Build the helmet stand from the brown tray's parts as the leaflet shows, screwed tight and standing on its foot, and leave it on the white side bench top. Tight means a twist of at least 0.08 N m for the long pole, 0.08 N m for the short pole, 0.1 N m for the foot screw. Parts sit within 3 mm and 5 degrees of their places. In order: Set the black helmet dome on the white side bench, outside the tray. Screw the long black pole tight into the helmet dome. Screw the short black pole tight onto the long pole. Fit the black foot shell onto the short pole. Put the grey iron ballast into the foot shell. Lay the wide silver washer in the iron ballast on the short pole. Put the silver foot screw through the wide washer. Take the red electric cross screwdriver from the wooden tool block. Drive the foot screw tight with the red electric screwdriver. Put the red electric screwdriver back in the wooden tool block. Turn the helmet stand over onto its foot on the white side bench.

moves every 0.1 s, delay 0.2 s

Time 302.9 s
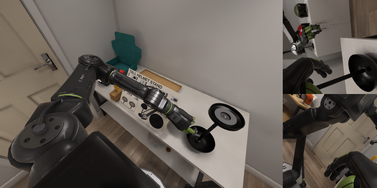C547 R603633227463593507409462516030t515525624i524569626m507569625r490540566l479539559e614573161 L558612309571558540458490590080t515501624i523406626m506406625r490460566l479461560e448562343 E537546

L522506484501494480500
L520506486501493481500
L518506488501493482500
L515506489501494484500
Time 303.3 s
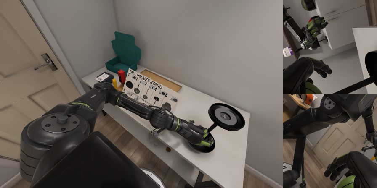C547 R603633227463593507409462516030t515525624i524569626m507569625r490540566l479539559e614573161 L571615300582536545452501588080t515501624i523406626m506406625r490460566l479461560e453593334 E537546

L508503495501496491500
L501501499
hold
hold
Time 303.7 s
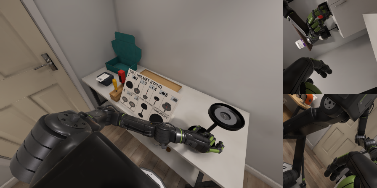C547 R603633227463593507409462516030t515525624i524569626m507569625r490540566l479539559e614573161 L578617296584519551446510584080t515501624i523406626m506406625r490460566l479461560e454613317 E537546

hold
hold
L498500500
L498500501
hold
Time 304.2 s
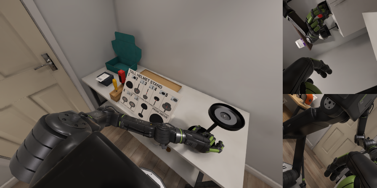C547 R603633227463593507409462516030t515525624i524569626m507569625r490540566l479539559e614573161 L578617296584519552446510584080t515501624i523406626m506406625r490460566l479461560e454613317 E537546

hold
hold
Lt503498501i500497499
Lt529481501i501487496m500492500r500500502l500500501
Lt553455489i502473490m500479499r499495528l500501511
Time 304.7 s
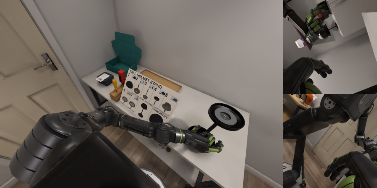C547 R603633227463593507409462516030t515525624i524569626m507569625r490540566l479539559e614573161 L577617296583519552446510584080t515501624i523406626m506406625r490460566l479461560e453613317 E537546

Lt551432469i502466483m499456488r495458553l493481538
Lt519423455i502471481m498453478r493405533l483440538
Lt489440461i501482486m498472484r494404498l478421511
Lt481466477i500491492m499489491l488439486
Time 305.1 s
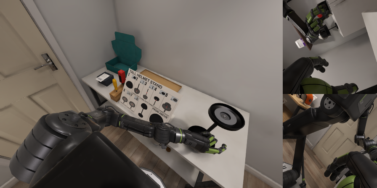C547 R603633227463593507409462516030t515525624i524569626m507569625r490540566l479539559e614573161 L577617296583519552446510584064t569458614i525378615m506380623r489452600l479460578e453613317 E537546

Lt494491493i500496496m500495496r500487490l497479489
Lt500499499i499512507m500505503r501504503l501497498
Lt502503503i498537512m500530514r502521512l502507505
Lt502504504i497547506m500554511r503542511l505525509
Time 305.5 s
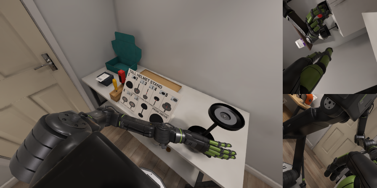C547 R603633227463593507409462516030t515525624i524569626m507569625r490540566l479539559e614573161 L577617296584519552446510584029t561399575i526360601m504349605r483358601l459381589e453613317 E537546

Li498538497m500550498r503548501l507540504
Lt502502501i499523492m500532493r502537493l506536495
Lr501517494l503520493
Lt500501501i500504498m500505498r500507497l501507497
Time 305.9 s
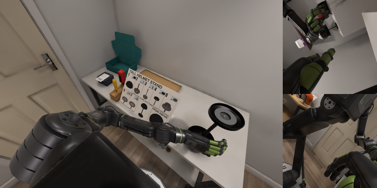C547 R603633227463593507409462516030t515525624i524569626m507569625r490540566l479539559e614573161 L577617296584519552446510584000t564403579i523409610m504402617r486403613l465410599e453613317 E537546

Lt500501501l501503498
L503499503r500502499
L512500509
L520500513
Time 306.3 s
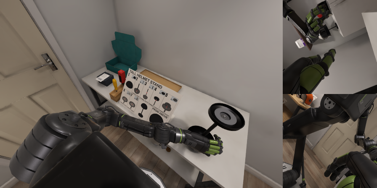C547 R603633227463593507409462516030t515525624i524569626m507569625r490540566l479539559e614573161 L577617296584519552446510584000t564404580i523420605m504415611r487421606l468430592e453613317 E537546

L523501516
L523500516
L523500517
L523500516
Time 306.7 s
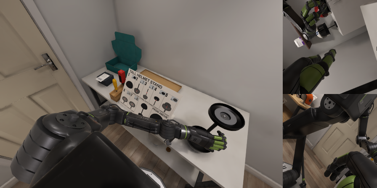C547 R603633227463593507409462516030t515525624i524569626m507569625r490540566l479539559e614573161 L585618301584519552446510584000t564404580i523420605m504416611r487422606l468431591e460611319 E537546

L522500516
L517500515
L511499514
L505499513
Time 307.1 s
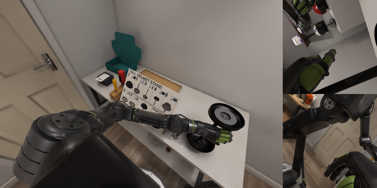C547 R603633227463593507409462516030t515525624i524569626m507569625r490540566l479539559e614573161 L595618309583519552446510583000t565404580i523420605m504416611r487422606l468431591e469608322 E537546

L503498513
L501499511
hold
hold
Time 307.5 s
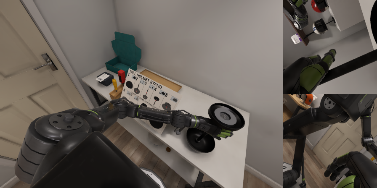C547 R603633227463593507409462516030t515525624i524569626m507569625r490540566l479539559e614573161 L599618314584519552446510584000t565404580i523420605m504416611r487422606l468431591e472605324 E537546

hold
Li500513493m500515492r501513492l501511494
hold
Li499512492m501514492r500512491l502510493
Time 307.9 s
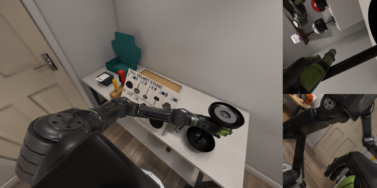C547 R603633227463593507409462516030t515525624i524569626m507569625r490540566l479539559e614573161 L599618316584519552446510584000t565404580i523420605m504416611r487422606l468431591e472605324 E537546

Li499510491m501511490r500511490l501508492
Li500509490m500510489r500510490l501507491
Li500507490m500508489r500508489l501506491
Li500506490m500507489r500506489l500504491
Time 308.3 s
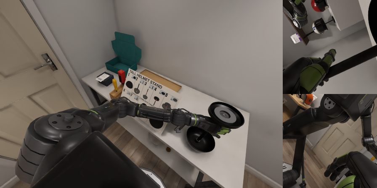C547 R603633227463593507409462516030t515525624i524569626m507569625r490540566l479539559e614573161 L599618316583519552446510583000t565404580i522436594m505435599r487439594l470445581e472605324 E537546

Li500506490m500507488r501506489l500499501
Li500506489m500507488r500506488
Li500506489m500506488r500506488l500498505
Li501500500m500500499r500500499l500500499
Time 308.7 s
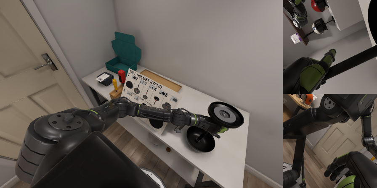C547 R603633227463593507409462516030t515525624i524569626m507569625r490540566l479539559e614573161 L599618316583519552446510583000t565404580i522446580m505445583r488449579l471451572e472605324 E537546

Li500500499m500499500r500499500l500501499
Li500500499m500500499r500500499l500501499
Li499500498m500500499r500500499l500501499
Li500501498m500500498r500500499l500501498
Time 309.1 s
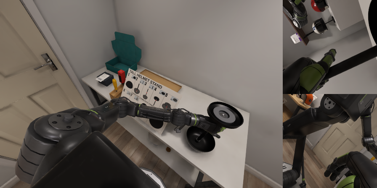C547 R603633227463593507409462516030t515525624i524569626m507569625r490540566l479539559e614573161 L599618316583519552446510583000t565404579i523449577m505449576r488452572l471449575e472605324 E537546

Lm500500498r500500499
Li500501497m500500497r500500498
Lr500500498l500501499
Lm500500497r500500498
Lr500500498
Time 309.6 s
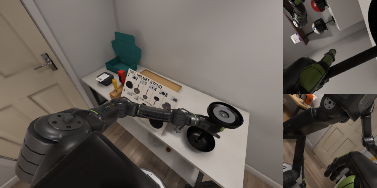C547 R603633227463593507409462516030t515525624i524569626m507569625r490540566l479539559e614573161 L599618316583519552446510583000t565404579i522450576m505449573r488453569l471450573e472605324 E537546

Lr500500498l500501499
Lm500500497r500500498
hold
R497499495 L499495500r500500498l500501499
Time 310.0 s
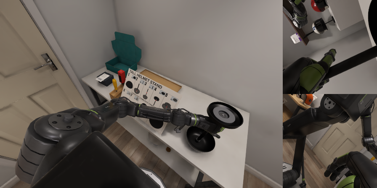C547 R603633227463593507409462516030t515525624i524569626m507569625r490540566l479539559e614573161 L599618316583519552446510583000t565404579i522450576m505450572r488453568l471452572e472605324 E537546

R495498485 L499487500i500501497m500500497
R492498477 L499479499499501499500
R490498472 L498474497497501498500m500500497r500500498l500500499
R490498470 L498479495493502497500
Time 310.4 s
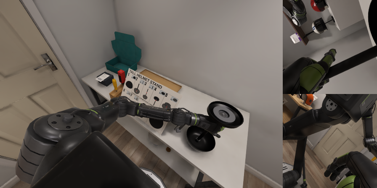C547 R601633223463593507409462516030t515525624i524569626m507569625r490540566l479539559e613570159 L599616316583518552446510583000t565404579i522450575m505450572r488453567l471453571e472604325 E537546

R491498470 L499487493488503495500m500500497
R491499472 L500495492484504493500i500501497r500500498l500500499
R491499472 L500500492483505492500m500500497
R491498472 L499499492483505492500
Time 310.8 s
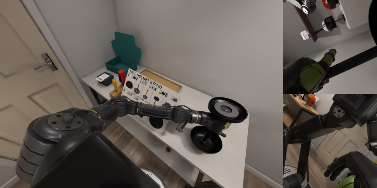C547 R598633211463593507409462516030t515525624i524569626m507569625r490540566l479539559e613553155 L600610314587518547450524583000t565404579i522451575m505451571r488454566l471452570e472604325 E537546

R491498473 L499499491483505492500r500500498l500500499
R492498479 L499501491482504493500m500500497
L499502491482504493500
R498499497 L500503492482505494500r499500498l500500499
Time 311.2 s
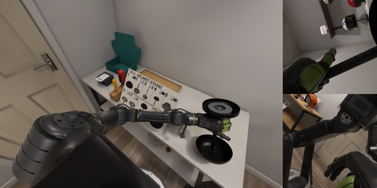C547 R595633199463593507409462516030t515525624i524569626m507569625r490540566l479539559e613540156 L600611310592516536461550578000t565405579i522452575m505452571r488455566l471452569e471611318 E537546

L500503492483505494500
L499502492483504494500m500499497r500500497
L499502492483504494500l500500499
L499502493482504495500i500500497
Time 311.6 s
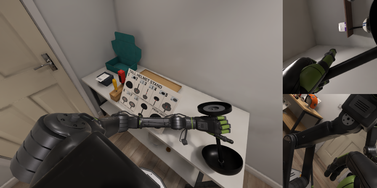C547 R595633198463593507409462516030t515525624i524569626m507569625r490540566l479539559e612538156 L601614306596513525473572564000t565405579i522452574m505452571r488456565l471452568e473617310 E537546

L499502493482504495500
L499501494482504495500l500500499
L500500494482504496500m500499497
L499500495482504497500
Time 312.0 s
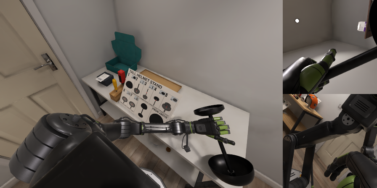C547 R595633198463593507409462516030t515525624i524569626m507569625r490540566l479539559e612538156 L601616303598509516485588544000t565405579i522452574m505453571r488456565l471452567e476620304 E537546

L499499495482504497500i500500497r500499497l500500499
L499499495482504497500m500499496
L499498495482504497500
L499499496482503497500r500499497l500500499
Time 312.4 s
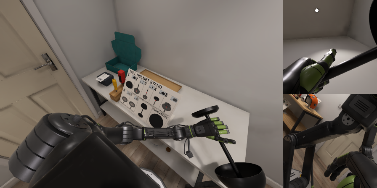C547 R595633198463593507409462516030t515525624i524569626m507569625r490540566l479539559e612538156 L601616301600505508494598519000t565404579i522453574m505453570r488456564l471452566e479622298 E537546

L500499496482503497500m500499496
L500498497486503498500l500500499
L499498499i501500497r500499497l500500499
L498498500499500502500m500499496
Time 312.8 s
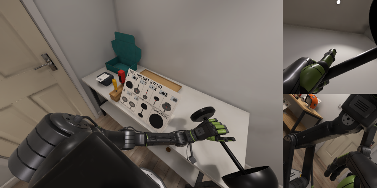C547 R594633198463593507409462516030t515525624i524569626m507569625r490540566l479539559e612538156 L601617299600499502502600493000t565404579i522453574m505454570r488457564l471452565e482624293 E537546

Ll500500499
hold
L499498499500500503500m500499496l500500499
Lr500499497
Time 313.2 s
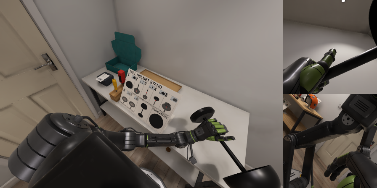C547 R594633198463593507409462516030t515525624i524569626m507569625r490540566l479539559e612538156 L601617299600498502502599489000t565404579i523453574m505454570r488457563l471452563e482624292 E537546

R498499500 Li500500497l500500499
R497498501
hold
Li500500496l500500499
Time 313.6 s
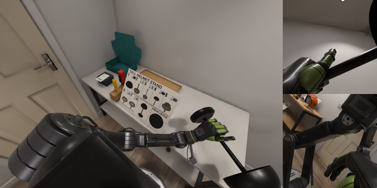C547 R594633198463593507409462516030t515525624i524569626m507569625r490540566l479539559e612538156 L601617298600500502501599489000t565404579i522454574m505454569r488458563l471452563e482625292 E537546

hold
hold
L499498499494501501500
L499498499486502499500l500500499
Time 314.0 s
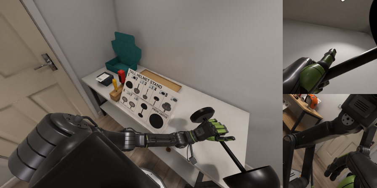C547 R594632199463593507409462516030t515525624i524569626m507569625r490540566l479539559e612538156 L601617298600500502501599489000t565404579i522454573m505455569r488458563l471453562e482625292 E537546

L500499499482503498500
L500499499482503499500
L499499499482503499500e504501497
L498499500481502499500e504500502
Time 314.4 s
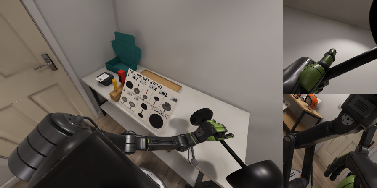C547 R594632198463593507409462516030t515525624i524569626m507569625r490540566l479539559e612538156 L602617298600496499504595469000t565404579i522455573m505455569r488458563l471453562e483625288 E537546

L499499500481502499500e504499503
L499500500482503500500e504500502
L500500500482503500500e504499503
L499501501482502500500e504499503
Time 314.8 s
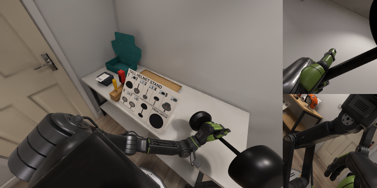C547 R594632199463593507409462516030t515525624i524569626m507569625r490540566l479539559e612538156 L601618298600491497506582443000t565404579i522455573m505455569r488458563l471453562e484625288 E537546

L499503502482502500500
L499504503481502501500e502501500
L500505503481502501500e503500501
L500504503482502501500e503500502
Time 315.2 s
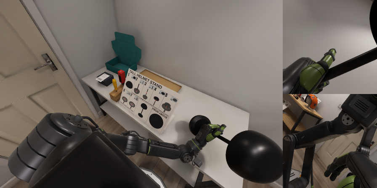C547 R594633199463593507409462516030t515525624i524569626m507569625r490540566l479539559e612538156 L601620299599487496506563423000t565404579i522455573m505455569r488458563l471453562e485625288 E537546

L499505504482502501500e501502498
L499505504482502501500e501501499
L499506504482502501500e501500502
L500507505481502501500
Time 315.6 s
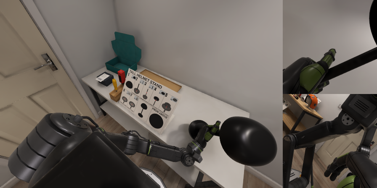C547 R594632199463593507409462516030t515525624i524569626m507569625r490540566l479539559e612538156 L602622300599484497504539408000t565404579i522455573m505455569r488458563l471453562e485624289 E537546

L500509506481501502500
L500509506481501502500
L500510506482502501500
L500509506483502501500
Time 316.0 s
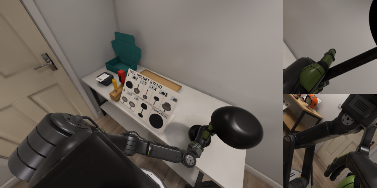C547 R594632199463593507409462516030t515525624i524569626m507569625r490540566l479539559e612538156 L602627303598482500502512401000t565404579i522455573m505455569r488458563l471453562e484625288 E537546

L499512504488501502500e502499502
L499513501m500499496e506496508
L499509502499500502500e506497507
hold
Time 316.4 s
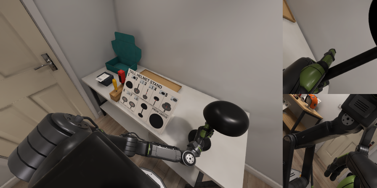C547 R594632199463593507409462516030t515525624i524569626m507569625r490540566l479539559e612538157 L602632305598481501500490400000t565404579i522455573m505455569r488458563l471453562e484626287 E537546

R498499499
hold
L499498499
hold
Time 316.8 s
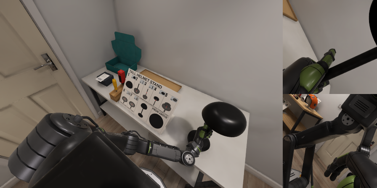C547 R594632198463593507409462516030t515525624i524569626m507569625r490540566l479539559e612538156 L602634305598481501499490401000t565404579i522455573m505455569r488458563l471453562e485625289 E537546

hold
hold
hold
hold
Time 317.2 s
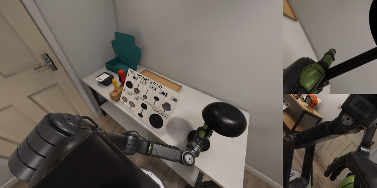C547 R594632198463593507409462516030t515525624i524569626m507569625r490540566l479539559e612538156 L602634305598482501499490401000t565404579i522455573m505455569r488458563l471453562e485625289 E537546

hold
hold
hold
hold
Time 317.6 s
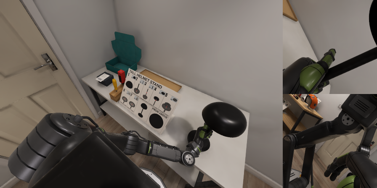C547 R594632198463593507409462516030t515525624i524569626m507569625r490540566l479539559e612538156 L602634305598482501499490401000t565404579i522455573m505455569r488458563l471453562e485625289 E537546

hold
hold
hold
hold
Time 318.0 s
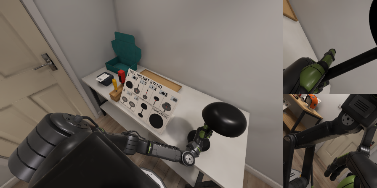C547 R594632198463593507409462516030t515525624i524569626m507569625r490540566l479539559e612538156 L602634305598482501499490401000t565404579i522455573m505455569r488458563l471453562e485625289 E537546

hold
hold
hold
hold
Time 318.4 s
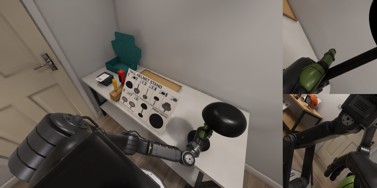C547 R594632198463593507409462516030t515525624i524569626m507569625r490540566l479539559e612538156 L602634305598482501499490400000t565404579i522455573m505455569r488458563l471453562e485625289 E537546

hold
hold
hold
hold
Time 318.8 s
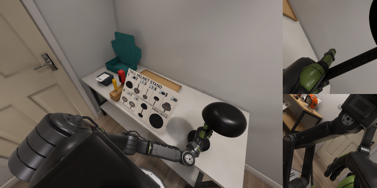C547 R594632198463593507409462516030t515525624i524569626m507569625r490540566l479539559e612538156 L602634305598482501499490400000t565404579i522455573m505455569r488458563l471453562e485625289 E537546

hold
hold
hold
hold
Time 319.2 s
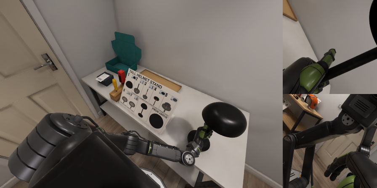C547 R594632198463593507409462516030t515525624i524569626m507569625r490540566l479539559e612538156 L602634305598482501499490400000t565404579i522455573m505455569r488458563l471453562e485625289 E537546

hold
hold
hold
hold
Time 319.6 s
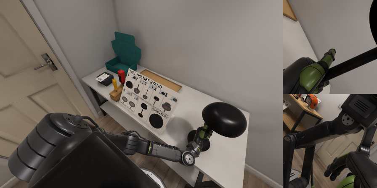C547 R594632198463593507409462516030t515525624i524569626m507569625r490540566l479539559e612538156 L602634305598482501499490400000t565404579i522455573m505455569r488458563l471453562e485625289 E537546

hold
hold
hold
hold
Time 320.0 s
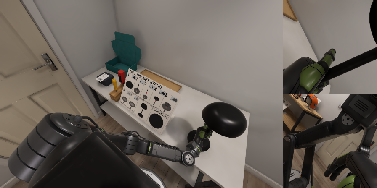C547 R594632198463593507409462516030t515525624i524569626m507569625r490540566l479539559e612538156 L602634305598482501499490400000t565404579i522455573m505455569r488458563l471453562e485625289 E537546

hold
hold
hold
hold
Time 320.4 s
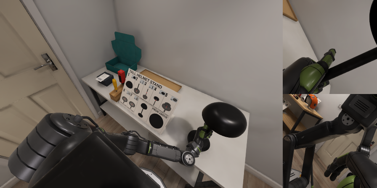C547 R594632198463593507409462516030t515525624i524569626m507569625r490540566l479539559e612538156 L602634305598482501499490400000t565404579i522455573m505455569r488458563l471453562e485625289 E537546

hold
hold
hold
hold
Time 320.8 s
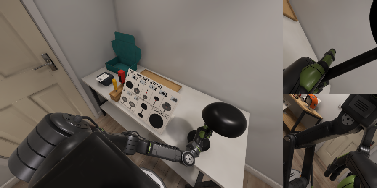C547 R594632198463593507409462516030t515525624i524569626m507569625r490540566l479539559e612538156 L602634305598482501499490400000t565404579i522455573m505455569r488458563l471453562e485625289 E537546

hold
hold
L499503500
L499508500e506497502
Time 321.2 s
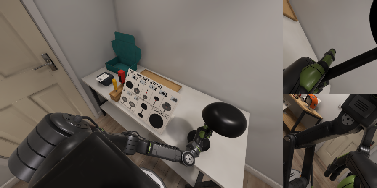C547 R594632198463593507409462516030t515525624i524569626m507569625r490540566l479539559e612538156 L602634305598482501499490400000t565404579i522455573m505455569r488458563l471453562e485625289 E537546

L499509500e507496504
L499505500e507497505
L499504500e506498503
L499503500e505498502
